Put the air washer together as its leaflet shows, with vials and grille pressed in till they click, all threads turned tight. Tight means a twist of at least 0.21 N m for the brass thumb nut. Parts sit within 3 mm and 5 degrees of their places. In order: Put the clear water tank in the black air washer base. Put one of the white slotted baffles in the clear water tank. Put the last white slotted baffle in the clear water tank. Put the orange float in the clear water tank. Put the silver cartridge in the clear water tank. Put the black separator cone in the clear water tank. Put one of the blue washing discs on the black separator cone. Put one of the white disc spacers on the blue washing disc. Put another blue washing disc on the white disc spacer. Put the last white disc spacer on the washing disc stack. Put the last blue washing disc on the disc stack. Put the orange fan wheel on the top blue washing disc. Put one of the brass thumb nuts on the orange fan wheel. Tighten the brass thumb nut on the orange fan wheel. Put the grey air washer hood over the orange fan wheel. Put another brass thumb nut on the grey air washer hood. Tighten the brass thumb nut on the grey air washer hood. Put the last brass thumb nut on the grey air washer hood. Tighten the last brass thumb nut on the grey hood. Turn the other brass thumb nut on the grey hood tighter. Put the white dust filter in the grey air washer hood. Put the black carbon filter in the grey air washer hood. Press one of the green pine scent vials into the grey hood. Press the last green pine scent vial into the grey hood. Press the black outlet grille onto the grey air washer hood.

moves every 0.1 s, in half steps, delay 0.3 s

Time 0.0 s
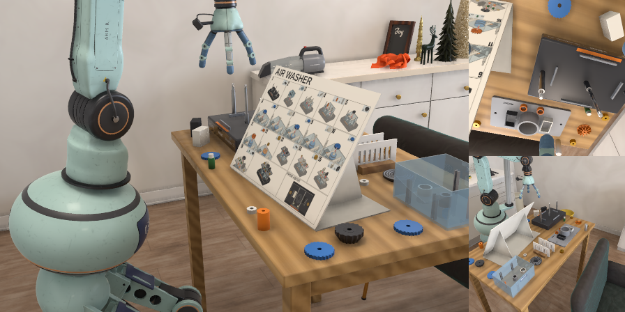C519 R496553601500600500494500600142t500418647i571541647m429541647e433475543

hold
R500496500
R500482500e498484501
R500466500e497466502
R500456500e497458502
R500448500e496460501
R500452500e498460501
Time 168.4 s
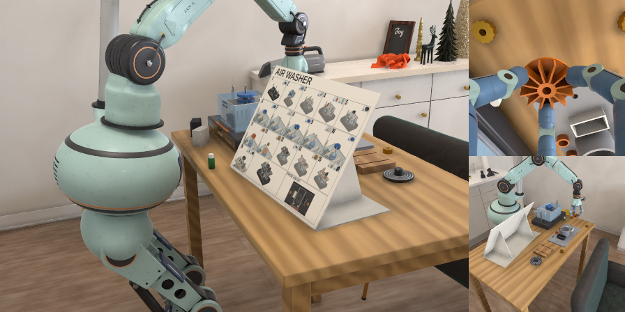C519 R549596676501600501583500444041t500472646i525514646m475514646e494485627

R436438443
R433442443
R431448444500500503500
R428450444
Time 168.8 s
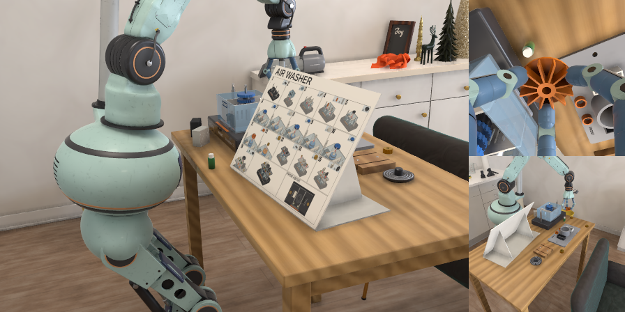C519 R537581664501600501583500444041t500471646i525514646m475514646e482469616

R426452443i500500499m500501500
R430468445
R437494452
R455516466
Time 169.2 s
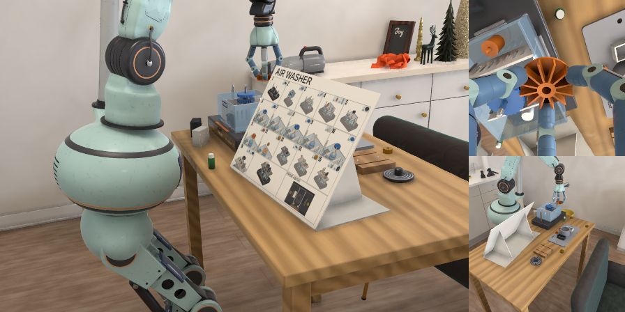C519 R520568651501600501583500444042t500471646i525514647m475514646e464455599

R477524482
R494520495i499500500m501500500
R499510498t500501500
hold
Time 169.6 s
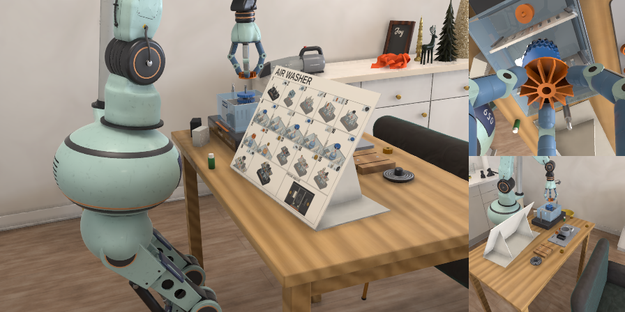C519 R509566642501600501583500444042t500471646i525514646m475514646e457452593

R500500500
hold
R500502500t500499500
R500506500
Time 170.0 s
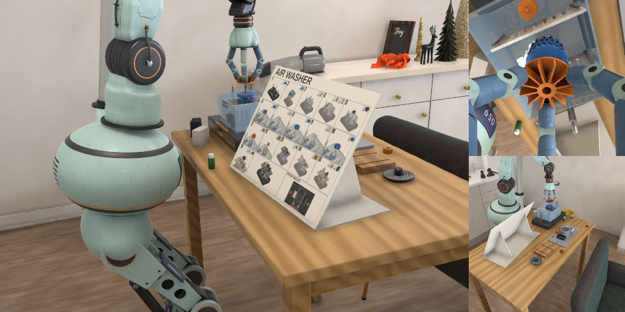C519 R508569642500600501583501444041t500472646i525514646m475514646e457453594

R500510500497500500500
R502510499
R500510500
R499510498
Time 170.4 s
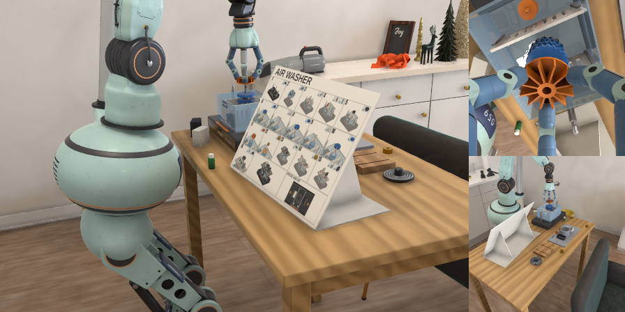C519 R508570642500600501583501444042t500471646i525514646m475514646e458453594

R500510500
R500510500
R500512500
R500510500
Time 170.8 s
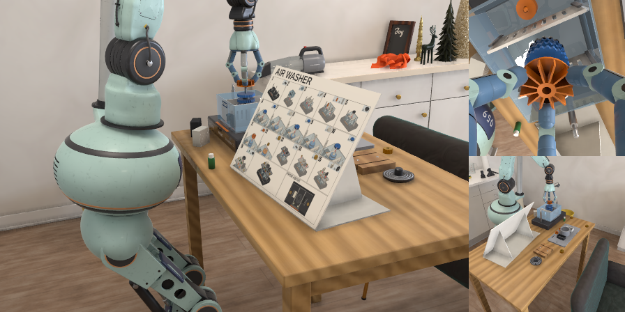C519 R508572641500600500583500444042t500471646i525514646m475514646e459453595

R500510500
R500510500
R500510500
R500510500
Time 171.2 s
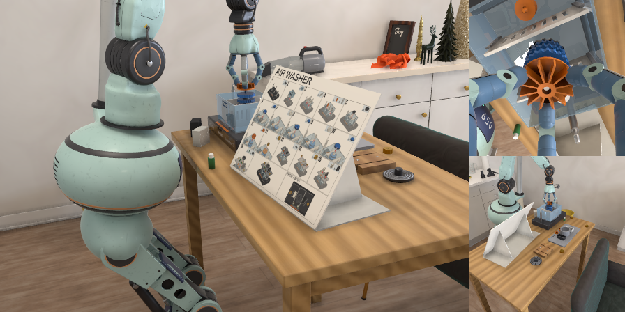C519 R508574641500600500583500444042t500471646i525514646m475514646e460454597

R500510500
R500510500
R500508500
hold
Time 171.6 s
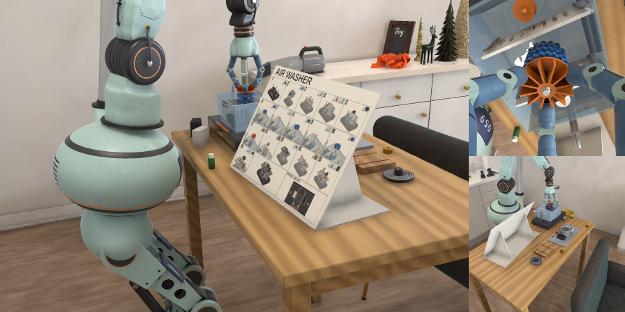C519 R508576641500600500583500444042t500471646i525514646m475514646e461454598

hold
hold
Rt500499500i501501500m499501500
Rt500494500i505503500m495503500
